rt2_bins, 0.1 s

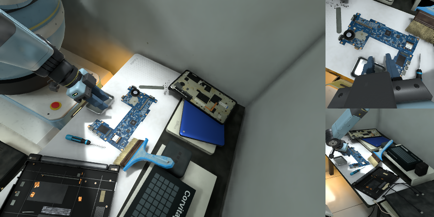R 533 -72 74, 57 24 -78, 52 -84 12, 31. Camera 796 -333 595, -11 56 -82, 89 43 17

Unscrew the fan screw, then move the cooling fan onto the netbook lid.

0 130 139 129 119 144 132 171
